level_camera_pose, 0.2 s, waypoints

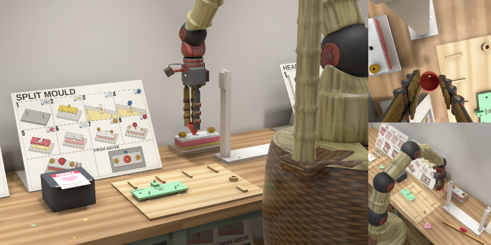R 26 455 1684, 0 100 -1, 32 -1 -95, 38. Camera 604, 0 26 96, 100 1 0
R506614671500600499532499405038

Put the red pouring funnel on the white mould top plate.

R502612684500600500532500405034
